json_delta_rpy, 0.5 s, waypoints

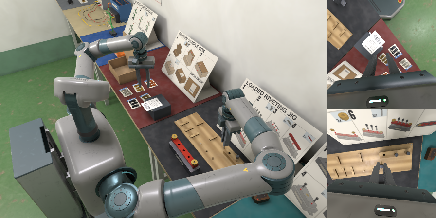R 593 -87 928, 1 0 -100, -29 -96 0, 14. L 431 411 1000, 0 0 -100, -83 55 -1, 35. Base. Camera 28 -600 1804, 33 66 -68, 87 -49 -4

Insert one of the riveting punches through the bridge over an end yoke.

{"right": {"position": {"x": -123.2, "y": 89.3, "z": 24.7}, "rotation": {"roll": -0.1, "pitch": -0.2, "yaw": 0.0}, "grip": 0.09}, "left": {"position": {"x": 0.0, "y": 0.3, "z": -0.1}}, "base": {"forward": 0.0, "left": 0.1, "turn_left": 0.0}}
